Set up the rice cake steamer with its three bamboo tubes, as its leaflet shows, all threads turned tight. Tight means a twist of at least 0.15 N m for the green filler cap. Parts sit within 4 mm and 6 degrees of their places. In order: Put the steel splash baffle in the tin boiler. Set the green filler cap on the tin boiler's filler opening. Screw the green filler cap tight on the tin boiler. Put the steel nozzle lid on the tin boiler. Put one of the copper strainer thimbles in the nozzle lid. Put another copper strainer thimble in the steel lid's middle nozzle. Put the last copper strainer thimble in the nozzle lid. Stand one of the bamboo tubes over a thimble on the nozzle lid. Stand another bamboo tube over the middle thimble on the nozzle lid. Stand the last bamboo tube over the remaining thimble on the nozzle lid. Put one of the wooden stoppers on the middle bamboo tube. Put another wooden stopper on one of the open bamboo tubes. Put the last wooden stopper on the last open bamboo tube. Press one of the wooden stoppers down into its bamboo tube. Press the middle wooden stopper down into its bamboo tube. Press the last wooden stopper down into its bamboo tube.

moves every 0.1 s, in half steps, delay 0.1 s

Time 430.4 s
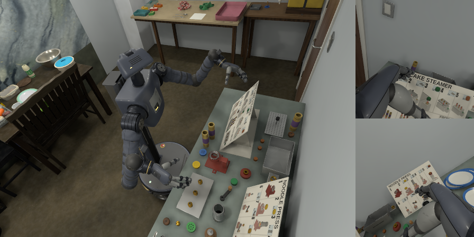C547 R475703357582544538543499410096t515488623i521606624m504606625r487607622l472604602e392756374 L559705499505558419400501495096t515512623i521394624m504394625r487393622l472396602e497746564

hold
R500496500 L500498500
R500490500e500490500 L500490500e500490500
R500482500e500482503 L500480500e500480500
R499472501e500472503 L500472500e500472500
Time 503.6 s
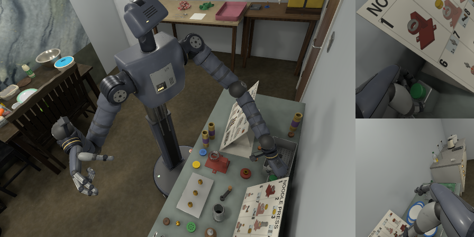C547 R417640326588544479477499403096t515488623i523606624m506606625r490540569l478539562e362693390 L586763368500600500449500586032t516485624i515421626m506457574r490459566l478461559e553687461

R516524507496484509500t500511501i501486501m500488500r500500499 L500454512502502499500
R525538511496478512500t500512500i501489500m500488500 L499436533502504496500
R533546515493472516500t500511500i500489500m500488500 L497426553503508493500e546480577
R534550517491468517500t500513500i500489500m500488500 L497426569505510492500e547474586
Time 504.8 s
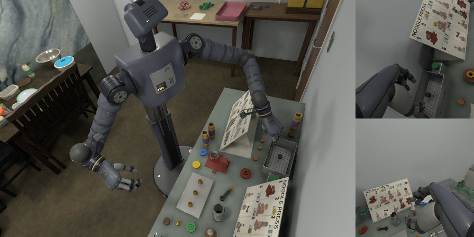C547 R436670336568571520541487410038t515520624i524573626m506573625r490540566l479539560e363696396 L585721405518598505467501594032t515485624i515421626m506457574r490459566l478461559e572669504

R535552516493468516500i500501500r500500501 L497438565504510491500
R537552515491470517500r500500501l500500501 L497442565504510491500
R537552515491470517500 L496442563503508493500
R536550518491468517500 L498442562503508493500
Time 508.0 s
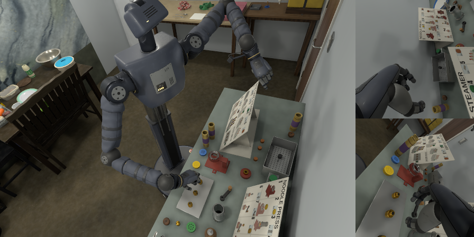C547 R482754361526596486562494579037t515521624i524573625m506572625r490540566l478539560e387700380 L583675454542591504490500599032t515485624i515421626m506457574r490459566l478461559e550614554

R497564502485470490500
R497552499489474493500
R499538498491482493500
R500520500493490497500
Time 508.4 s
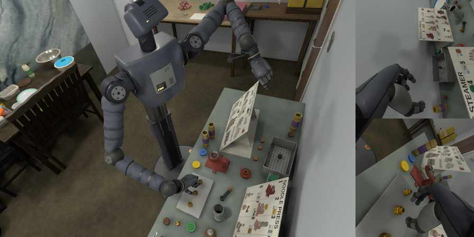C547 R482767361536592484544499590037t515521624i524573625m506572625r490540566l478539560e390702382 L583675454542591504490500599032t515485624i515421626m506457574r490459566l478461559e550614554

hold
hold
hold
hold
R500516500t500503500i500499500m500499500
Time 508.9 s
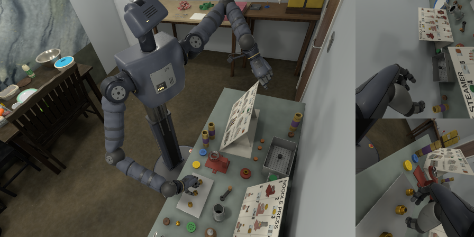C547 R482768361537591483541500591037t515521624i524573625m506572625r490540566l478539560e391703382 L583675454542591504490500599032t515485624i515421626m506457574r490459566l478461559e550614554

R500532500t501510498i500496499m500496499r500500498l500500499
R500538500t500504500i500498500m500498500r500500499l501500500
R501534497t500509498i500495499m500496499r500500498l501500498
R500526500t499501501i500497501m500496501r500500501l500500501
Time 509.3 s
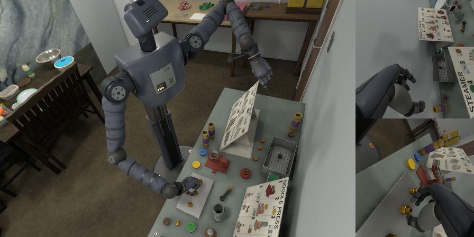C547 R482774361537591483541500591028t516527624i524570625m506570625r490540565l479539559e393704383 L583675454542591504490500599032t515485624i515421626m506457574r490459566l478461559e550614554

R500516500t500502500i500496500m500496500l500500501
R498510501t500496501i500497501m500496501
Ri500495500m500495500
Ri500495500m500495500
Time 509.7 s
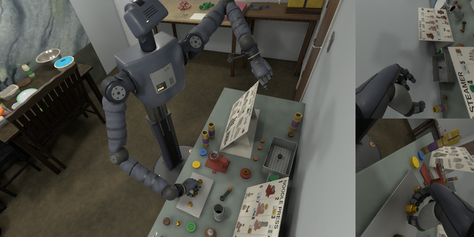C547 R482778361537591483541500591024t515527624i524566625m506565625r490540566l479539560e395705384 L583675454542591504490500599032t515485624i515421626m506457574r490459566l478461559e550614554

Ri500494500m500494500
Ri500494500m500500499
R499502498i500494500
Rt501511498i500496498m500496498r500500499l500500499
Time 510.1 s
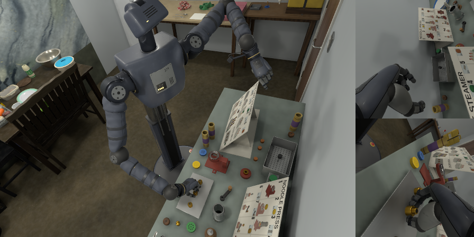C547 R482778361537591483541500591022t514524625i524561626m506561626r490540566l479539560e395705384 L583675454542591504490500599032t515485624i515421626m506457574r490459566l478461559e550614554

Rt502520495i499494497m500491497r500500497l500500497
R499498498t503527492i498491496m500488496l501500497
R496476498500502500500t503525492i498490496r500500497
R491450493500506500500t502520494i498490497m499490496r500500497l501501497
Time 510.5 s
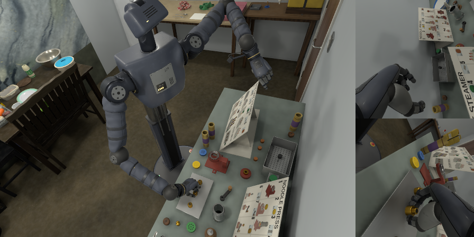C547 R482778361537591483541500591019t515526624i524560625m506560625r490540564l479539557e395705384 L583675454542591504490500599032t515485624i515421626m506457574r490459566l478461559e550614554

R477432477500518500500t502522493i498488496m499488495
R459426466500530500500r500500497l500500498
R451428457500534500500r500500497l500500498
R450434455502536499500t501523493l500500498
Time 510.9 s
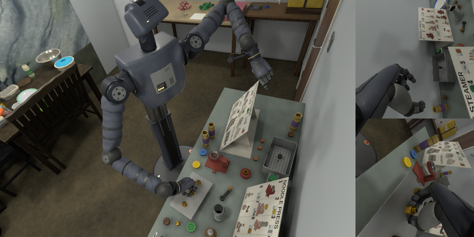C547 R476765356534592478553500585018t516527624i524560626m506560625r490540560l479540555e384701383 L583675454542591504490500599032t515485624i515421626m506457574r490459566l478461559e550614554

R450436455499536498500
R450438455500536500500r500501498l500501498
R452438454500536500500
R453438456500536500500
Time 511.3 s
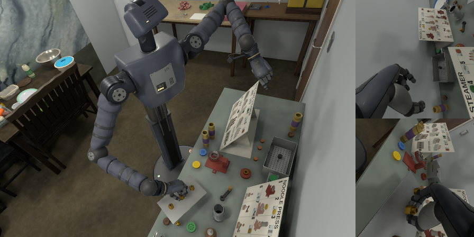C547 R465751346527591470574500567018t516527624i524560626m506560625r490540558l479540552e370694383 L583675454542591504490500599032t515485624i515421626m506457574r490459566l478461559e550614554

R451440457500534500500m499488494r499502499l500501499
R451442457500534500500
R454442458498534501500e462470507
R455442457498534501500
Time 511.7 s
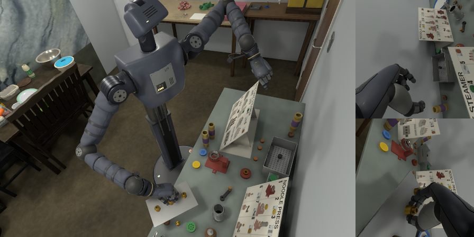C547 R454738336518592464589500545018t516527624i524560626m506559625r490542556l478542551e360686383 L583675454542591504490500599032t515485624i515421626m506457574r490459566l478461559e550614554

R454444458500532500500
R454444458500532500500
R455444460500534500500
R456442459500534500500
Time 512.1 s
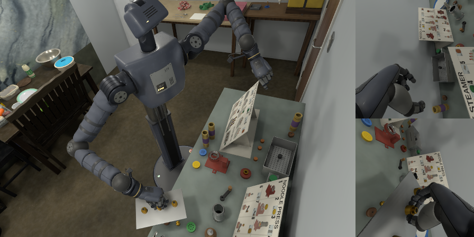C547 R443726326509591461598500521018t516527624i524560626m506559625r490542556l478542551e353679384 L583675454542591504490500599032t515485624i515421626m506457574r490459566l478461559e550614554

R456442459498532501500
R456446459498532501500
R464456468500526500500
R475468478500518500500e498496501
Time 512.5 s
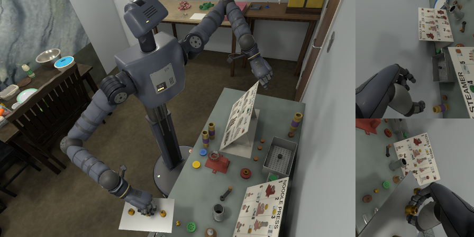C547 R433714317499591459600499496018t516527624i524560626m506559625r490542556l478542551e348674384 L583675454542591504490500599032t515485624i515421626m506457574r490459566l478461559e550614554

R487482489
Rt500522493r500501500
R500498500499500503500
hold
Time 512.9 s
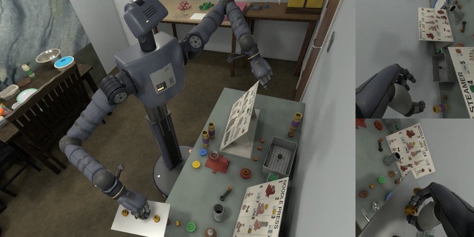C547 R430710314496591460599499488018t515527624i524560626m506559625r490542556l478542551e348673385 L583675454542591504490500599032t515485624i515421626m506457574r490459566l478461559e550614554

R501498502
hold
hold
hold
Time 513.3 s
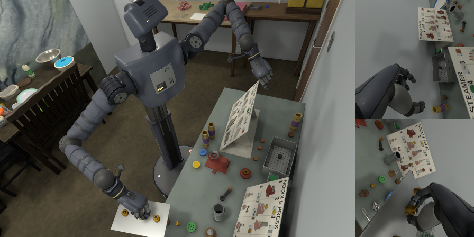C547 R430710314495591460599500488018t515527624i524560626m506559625r490543556l478542551e348673384 L583675454542591504490500599032t515485624i515421626m506457574r490459566l478461559e550614554

hold
R501498502
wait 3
B500500504
B500500512
B500500521
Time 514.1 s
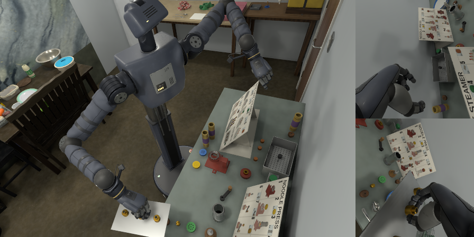C547 R430710314495591460599500488018t515527624i524560626m506559625r490543556l478542551e348673384 L583675454542591504490500599032t515485624i515421626m506457574r490459566l478461559e550614554

R502496503 B500500529
L502500503 B500500537
B500500545
R503498501 L500500504 B500500551
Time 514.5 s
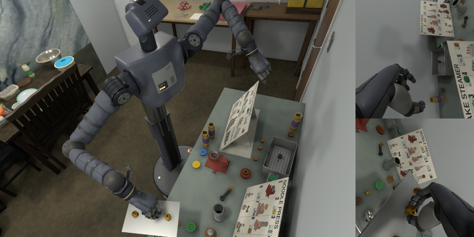C547 R444710314499591459600500497018t515527624i524560626m506559625r490543556l478542551e356673377 L584675466541591508481500598032t515485624i515421626m506457574r490459566l478461559e543614563

B500500557
B500500563
B500500568
B500500572
